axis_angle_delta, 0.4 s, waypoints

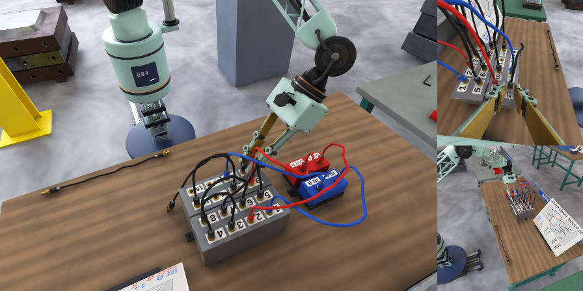R 961 144 145, 0 -59 -81, -100 0 -1, 27. Base. Camera 1355 -116 721, -63 26 -73, 41 91 -3

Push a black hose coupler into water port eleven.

position: -0.9 2.0 0.5; rotation: 0.50 0.10 0.86 8.6; gripper: 3.0
base: 0.0 0.0 0.0
